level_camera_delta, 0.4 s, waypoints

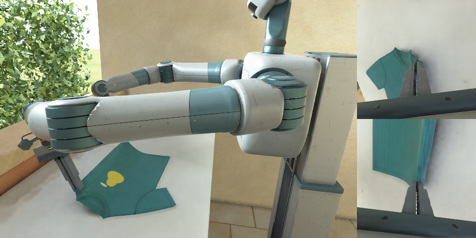R -246 465 1054, 38 92 -7, -91 39 16, 3. L -311 465 670, 39 92 -7, -91 39 16, 4. Base. Camera 1339, 1 32 95, 100 -3 0

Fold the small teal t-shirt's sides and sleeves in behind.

R477524505500500498501 L477524504498500492501 B500500500
